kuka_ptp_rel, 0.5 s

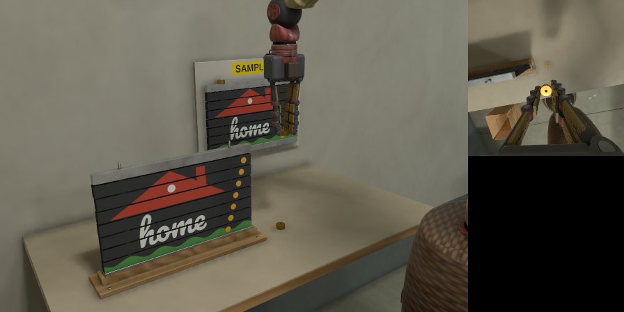R joints 8 5 22 97 -1 55 -160, 551 -78 305, 0 -1 -100, -47 -88 1, 23. Torso joints 209. Base. Camera 20 820 538, 59 -76 -29, -80 -61 -2

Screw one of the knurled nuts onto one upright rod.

PTP_REL {A1 -9.22, A2 5.61, A3 -3.04, A4 -8.41, A5 0.21, A6 5.60, A7 -3.87}
GRIP(0.0)
